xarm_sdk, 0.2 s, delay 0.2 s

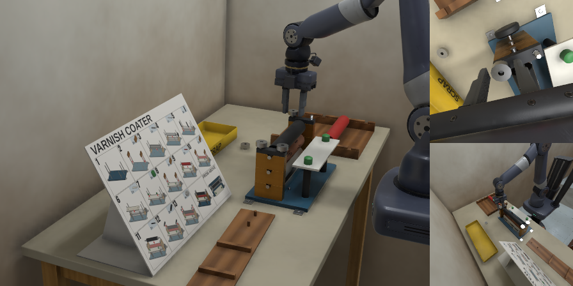R 459 -122 164, 1 0 -100, -99 14 0, 40. Base. Camera 14 1480 705, 37 -85 -37, -92 -40 2
arm.set_servo_cartesian([458.9, -122.1, 163.7, -179.7, 0.3, -98.0])
arm.set_gripper_position(309)
base.move(0.0, 0.0, 0.0)

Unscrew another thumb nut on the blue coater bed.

arm.set_servo_cartesian([458.6, -122.7, 163.5, -180.0, 0.2, -153.9])
base.move(-0.1, 0.2, 0.0)
